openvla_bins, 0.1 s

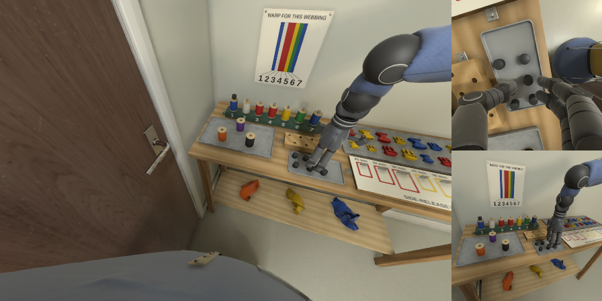R 344 36 598, 0 66 76, -57 62 -54, 35, tips 0 -30 177, 15 28 178, -15 28 178. Base. Camera 542, 0 -65 -76

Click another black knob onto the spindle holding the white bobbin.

128 129 129 128 128 128 51 128 131 128 128 125 128 128 124 128 128 128 128
